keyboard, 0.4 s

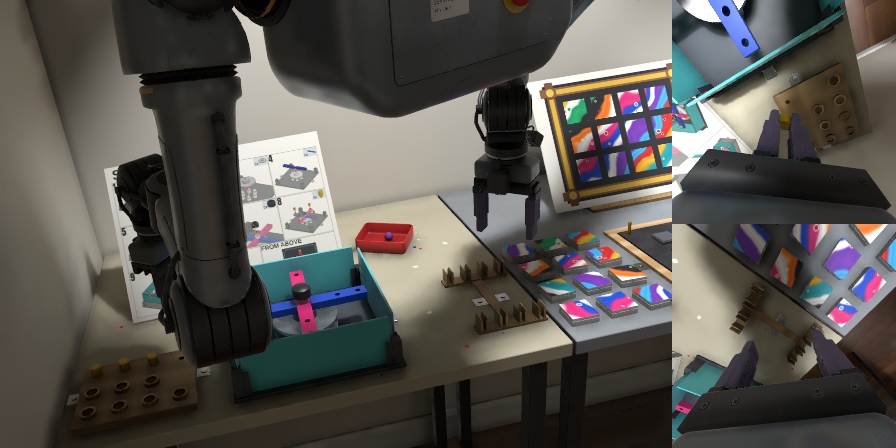R 238 511 1014, 0 100 0, 83 0 -55, 76. L -318 531 901, -1 100 0, -45 0 -89, 16. Base. Camera 645, -5 42 90, 99 11 0

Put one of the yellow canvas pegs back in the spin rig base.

L> d80 r12 w17 q8 x16
